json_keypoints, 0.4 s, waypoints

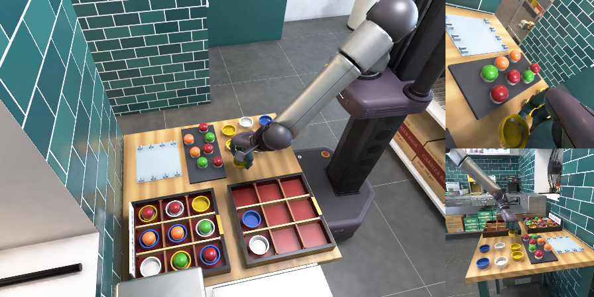R 521 231 59, 0 0 -100, 50 -87 0, 29, tips 15 16 124, 15 78 125, 6 43 66, -10 40 59, -21 39 54. Base. Camera 659 815 831, -8 -64 -77, -99 13 0
{"arm": {"points": [521.8, 230.8, 179.2, 509.1, 252.2, 59.3, 533.8, 209.6, 59.2], "thumb": [15.3, 16.5, 124.1], "index": [15.4, 78.3, 125.3], "middle": [6.3, 43.2, 66.3], "ring": [-9.8, 40.4, 58.8], "little": [-21.1, 39.4, 53.6]}, "base": [0.0, 0.0, 0.000]}

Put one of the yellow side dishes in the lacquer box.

{"arm": {"points": [526.9, 323.0, 197.4, 513.9, 334.6, 77.4, 538.7, 310.8, 77.4], "thumb": [16.1, 27.9, 122.5], "index": [16.4, 66.9, 123.7], "middle": [6.3, 44.2, 63.3], "ring": [-9.8, 41.9, 55.9], "little": [-21.2, 40.5, 51.9]}, "base": [0.1, 0.0, 0.000]}
